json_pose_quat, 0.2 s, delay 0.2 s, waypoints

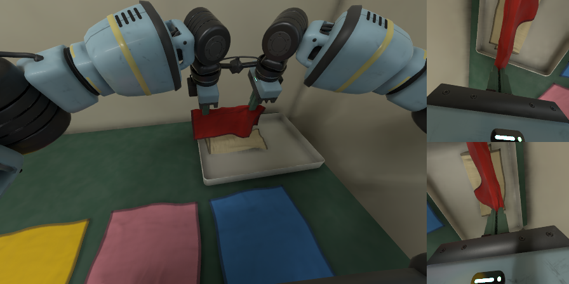R 623 -171 192, 33 4 -94, 94 7 33, 2. L 610 -17 192, 32 3 -95, -94 -9 -33, 2. Base. Head -5 45. Camera 217 -7 442, 70 -6 -71, -9 -100 0
{"right": {"position": [0.623, -0.171, 0.192], "rotation": [0.111, 0.670, 0.723, 0.127], "gripper": 0.002}, "left": {"position": [0.610, -0.017, 0.192], "rotation": [0.122, -0.728, 0.665, -0.112], "gripper": 0.002}, "base": [0.000, 0.000, 0.000], "head": [-0.089, 0.785]}

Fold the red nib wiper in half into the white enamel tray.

{"right": {"position": [0.597, -0.129, 0.192], "rotation": [0.086, 0.674, 0.726, 0.103], "gripper": 0.000}, "left": {"position": [0.584, 0.026, 0.192], "rotation": [0.093, -0.733, 0.668, -0.087], "gripper": 0.000}, "head": [-0.085, 0.785]}
